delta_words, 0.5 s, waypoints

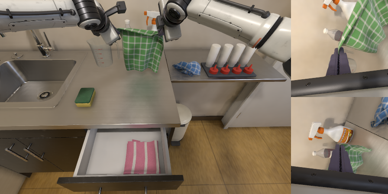R 70 226 618, -9 58 81, 23 80 -55, 2. L -131 226 618, 8 50 86, 51 72 -47, 2. Base. Head 0 46. Camera 1370, 0 72 70, 100 0 0

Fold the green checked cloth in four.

R down 25 near 30 tipaway 0 open 1 L down 25 near 30 tipaway 0 open 1 B500500500 E500500
